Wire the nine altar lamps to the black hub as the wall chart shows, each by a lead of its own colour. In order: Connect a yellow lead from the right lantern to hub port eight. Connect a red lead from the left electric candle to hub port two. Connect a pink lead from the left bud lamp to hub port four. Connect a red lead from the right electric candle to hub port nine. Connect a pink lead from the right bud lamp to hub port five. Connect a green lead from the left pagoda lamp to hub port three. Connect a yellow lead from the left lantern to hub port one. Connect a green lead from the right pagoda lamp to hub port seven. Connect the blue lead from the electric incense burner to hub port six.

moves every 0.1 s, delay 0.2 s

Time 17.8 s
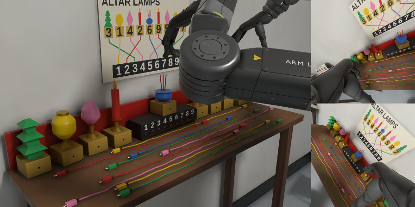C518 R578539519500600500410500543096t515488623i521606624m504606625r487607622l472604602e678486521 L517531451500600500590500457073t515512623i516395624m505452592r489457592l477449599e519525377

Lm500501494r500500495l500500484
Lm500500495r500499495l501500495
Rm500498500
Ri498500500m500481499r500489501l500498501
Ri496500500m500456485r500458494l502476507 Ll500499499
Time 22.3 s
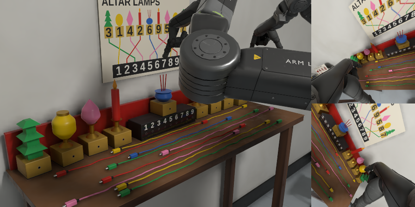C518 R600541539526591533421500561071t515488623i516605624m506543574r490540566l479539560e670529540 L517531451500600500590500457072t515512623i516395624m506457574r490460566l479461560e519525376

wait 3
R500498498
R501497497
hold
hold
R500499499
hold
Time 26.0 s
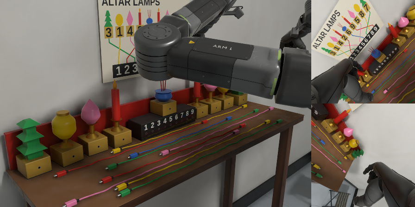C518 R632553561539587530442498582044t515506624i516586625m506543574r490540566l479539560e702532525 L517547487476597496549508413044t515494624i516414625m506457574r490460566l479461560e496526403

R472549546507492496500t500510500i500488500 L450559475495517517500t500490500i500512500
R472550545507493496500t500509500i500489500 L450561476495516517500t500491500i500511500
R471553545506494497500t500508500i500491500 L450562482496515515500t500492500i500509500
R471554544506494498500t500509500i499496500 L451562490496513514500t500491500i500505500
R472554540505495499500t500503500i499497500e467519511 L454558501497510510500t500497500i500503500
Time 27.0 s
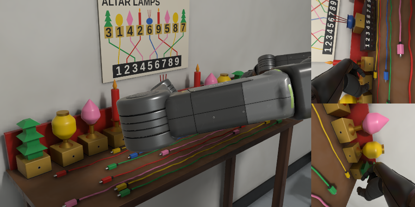C518 R607601602541577549428494569007t515530624i516562625m506543574r490540566l479539560e677548535 L472601480436577503503507400007t515470624i516438625m506457574r490460566l479461560e494550379

R495509504 L492507509
hold
R500499500
hold
hold
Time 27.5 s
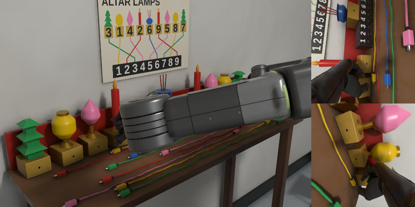C518 R604607605540576551427493568008t515530624i515563625m506543574r490540567l479539560e673551535 L466606485436576504502507400008t515470624i516437625m506457574r490460566l479461560e494552383

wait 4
R501498499 L501498498
hold
hold
L500498499
hold
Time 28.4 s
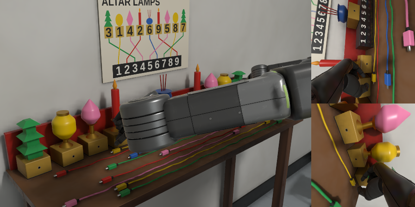C518 R604607605540576551427493568008t515530624i515563625m506543574r490540567l479539560e674551535 L466606485436576504502507400009t515470624i516437625m506457574r490460566l479461560e494552382

hold
L497505502
L494511505500499500500
L494517506
L496517504
L499516501
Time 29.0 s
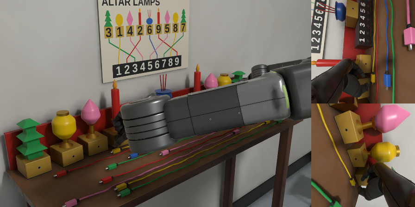C518 R604607605540576551427493568008t515530624i515563625m506543574r490540567l479539560e674551535 L464609487436576504503507400009t515470624i516437625m506457574r490460566l479461560e495554385

L500512499
hold
L500504498
L501500498t500499500
L503499496t500495499i500504499m500500499r500500499l500500499
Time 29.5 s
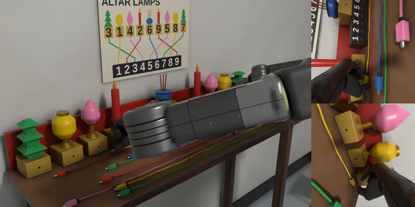C518 R604607605540576551427493568008t515530624i515563625m506543574r490540567l479539560e674551535 L464615487436576504503507400009t515470624i516437625m506457574r490460566l479461560e496556386

L506499493t501494499i501505499m500500497r500500497l501500497
L508498491t500496499i500503499
L508499491m500500497r500500497
L507499492t500499500m500500497r500499497l500499498
L505499494i500501500m500500497
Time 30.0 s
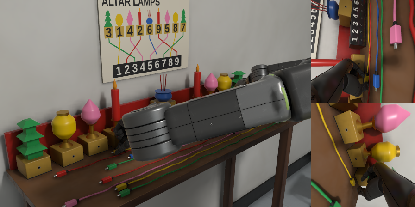C518 R604607605540576551427493568008t515530624i515563625m506543574r490540567l479539560e674551535 L467615485436576504503507400004t515467623i516439624m506457571r490460563l479461557e496557383

L503498496500499500500
L502491498499494499500
L501484500499489499500
L501482503498482499500t500500501i500500501m500500501r500500501e500496521
L500488503498478500500t500501500i500499500l500501501e502499528
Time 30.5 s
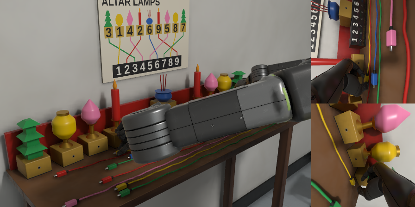C518 R604607605540576551427493568008t515530624i515563625m506543574r490540567l479539560e674551535 L468612483436577499509507401004t515467624i516439624m506456568r490459561l479460555e496556383

L500491504497476500500m500500502r500500502l500501502
L501493504497475499500t500502500i500499500m500500502r500500502
L501494504497475499500t500503501i499497501m500500505r500501504l501501503
R500498499 L501496504498476499500m500501503
L501497504498480500500m500500502r500500502l500500502
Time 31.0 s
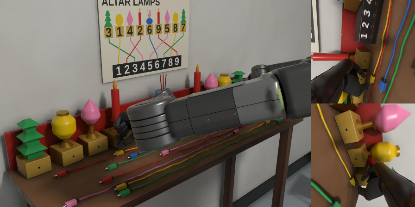C518 R604607605540576551427493568008t515530624i515563625m506543574r490540567l479539560e673550535 L468608484443577472546502411007t515469624i516437625m506457571r490459564l478461557e498557398

L501498503498484500500m500500501r500500501
L501498502499490500500m500499501
L500499500
hold
hold
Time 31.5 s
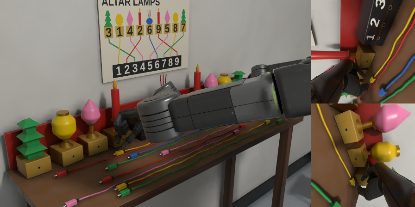C518 R604607605540576551427493568008t515530624i515563625m506543574r490540567l479539560e673550535 L469608485451577458565500424009t515470625i515436626m506457574r490460566l478461559e501558408

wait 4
L500499498
L499499498
hold
hold
hold
R498504499500498500500
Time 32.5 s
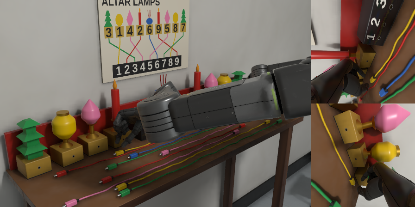C518 R604607605540576551427493568008t515530624i515563625m506543574r490540567l479539560e673550535 L469608485451577458565500424009t515470625i515436626m506456574r490460566l478461559e501558408

R496509499500497500500 L500501498
R496514498500497499500 L499508498500504500500
R497514498500498500500 L498516498500506500500
R499513498 L498519498500506500500e500505495
R500509499 L500516498e501504499
L500509499
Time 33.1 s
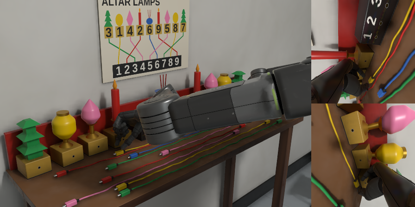C518 R603613605538576552425493566008t515530624i515563625m506543574r490540567l479539560e672553535 L468612485449577461561500421009t515470625i515436626m506456574r490460566l478461559e501560406

R501501499
hold
hold
Lt501500500
Rt500505500i500495500 Lt501493500i501506500
